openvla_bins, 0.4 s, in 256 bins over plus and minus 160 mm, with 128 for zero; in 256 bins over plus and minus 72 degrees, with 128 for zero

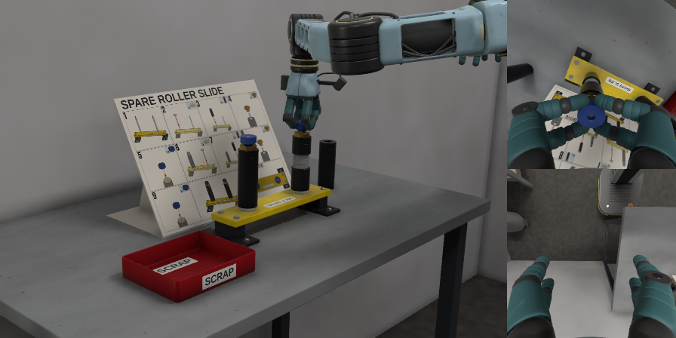R 582 -284 1846, -2 96 26, -67 19 -72, 112, tips 19 -66 131, 19 66 131, -19 66 131, -19 -66 131. L 105 -79 1564, -2 96 27, -31 25 -92, 5, tips 19 10 108, 19 -10 108, -19 -10 107, -19 9 108. Base. Camera 523, 2 -96 -27

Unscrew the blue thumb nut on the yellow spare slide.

128 128 128 128 128 128 255 128 128 128 128 128 128 128 128 128 128 128 128 128 129 128 128 123 127 42 128 137 129 128 118 130 128 117 130 128 139 130 128 128 128
